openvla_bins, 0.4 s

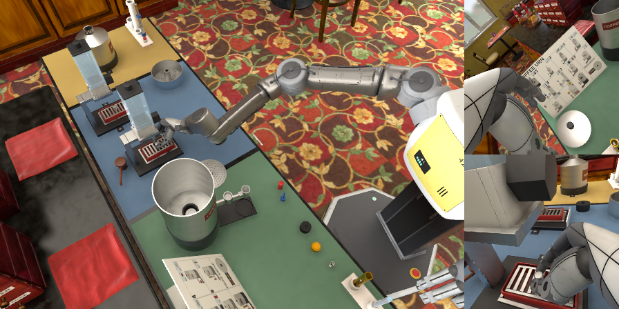R -282 -43 1231, -56 72 41, -57 -70 44, 1, tips 17 38 133, 17 64 134, 7 48 67, -11 46 60. L 395 233 601, 0 53 85, 93 -30 19, 77, tips 11 -5 134, 26 -97 136, 7 -98 135, -11 -43 71. Base. Camera 1076, 0 -53 -85

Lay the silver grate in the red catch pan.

129 128 128 128 128 128 8 128 113 133 126 143 134 128 128 128 128 128 128 128 128 128 128 128 128 189 128 128 128 128 128 128 128 128 128 128 128 128 128 128 128
